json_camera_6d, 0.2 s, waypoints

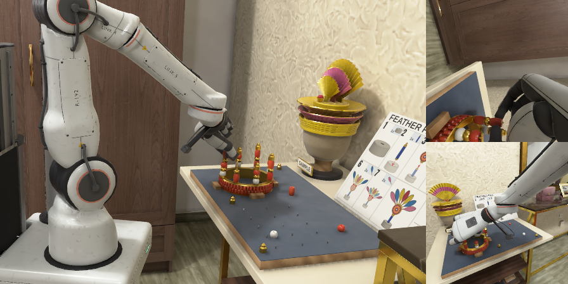R 49 38 1438, 55 61 57, -48 -32 82, 2, tips 25 49 154, 26 82 157, 9 64 89, -15 61 80, -31 59 73. Camera 527, 6 -96 -27
{"arm": {"position": [0.049, 0.038, 1.438], "rotation": [-0.684, 0.720, -0.115, -0.478, -0.324, 0.816], "gripper": 0.002, "thumb": [0.025, 0.049, 0.154], "index": [0.026, 0.082, 0.157], "middle": [0.009, 0.064, 0.089], "ring": [-0.015, 0.061, 0.080], "little": [-0.031, 0.059, 0.073]}}

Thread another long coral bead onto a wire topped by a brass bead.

{"arm": {"position": [0.048, 0.038, 1.438], "rotation": [-0.684, 0.720, -0.115, -0.478, -0.324, 0.816], "gripper": 0.004, "thumb": [0.025, 0.048, 0.154], "index": [0.026, 0.084, 0.157], "middle": [0.009, 0.064, 0.089], "ring": [-0.015, 0.061, 0.079], "little": [-0.031, 0.059, 0.073]}}
